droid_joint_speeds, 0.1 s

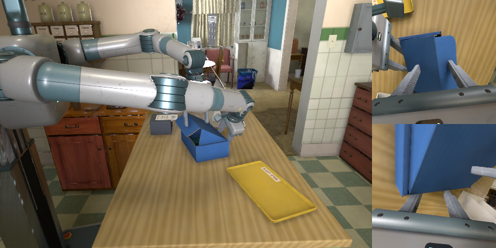R joints 83 18 -105 51 131 -60 13, 767 -42 50, -4 57 -82, -7 81 58, 60. L joints 97 7 -103 80 98 -79 -14, 645 -44 144, 2 -1 -100, -100 -8 -2, 82. Torso joints 751. Base. Camera 408 -941 523, 19 90 -39, 97 -22 -3

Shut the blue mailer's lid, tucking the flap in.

[0.00, 0.00, 0.00, -0.01, 0.00, 0.00, 0.00, 0.53, 0.04, 0.04, -0.04, 0.19, -0.19, 0.09, 0.19, 0.44, 0.000, 0.000, 0.000, 0.00]
